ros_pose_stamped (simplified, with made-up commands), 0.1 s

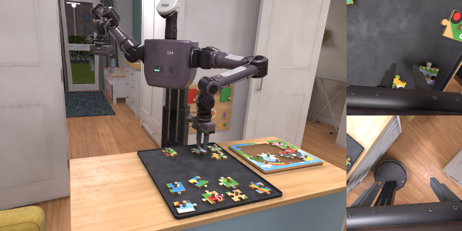R 368 -248 384, 0 0 -100, 0 -100 0, 110. L 387 312 81, 0 0 -100, -58 -82 0, 36. Base. Camera 1488 563 547, -90 -33 -28, -36 93 5
right_pose: {position: {x: 0.3678, y: -0.2480, z: 0.3843}, orientation: {x: 1.000, y: 0.000, z: -0.001, w: 0.000}}
right_gripper: {position: 0.1100}
left_pose: {position: {x: 0.3874, y: 0.3118, z: 0.0809}, orientation: {x: -0.953, y: 0.304, z: 0.001, w: 0.001}}
left_gripper: {position: 0.0360}
base: {forward: 0.0000, left: 0.0000, turn_left: 0.000}

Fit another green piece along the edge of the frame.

right_pose: {position: {x: 0.3675, y: -0.2481, z: 0.3841}, orientation: {x: 1.000, y: 0.000, z: -0.002, w: 0.000}}
left_pose: {position: {x: 0.3926, y: 0.2506, z: 0.0801}, orientation: {x: -0.944, y: 0.329, z: 0.002, w: 0.001}}
